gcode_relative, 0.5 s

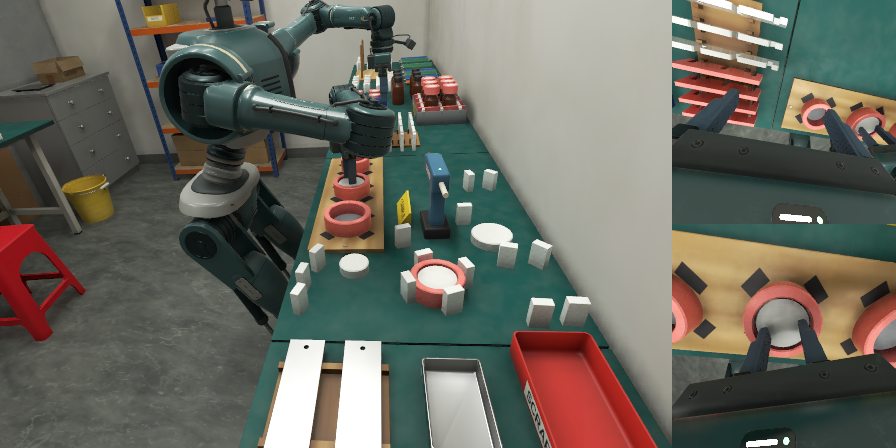R 281 23 62, 1 -1 -100, 35 -94 1, 37. L 373 309 207, 2 -1 -100, 1 -100 1, 110. Base. Camera 387 -942 513, -14 84 -52, 99 11 -8

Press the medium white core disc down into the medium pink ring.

T1 G91 G1 X-0.2 Y0.2 Z-14.2
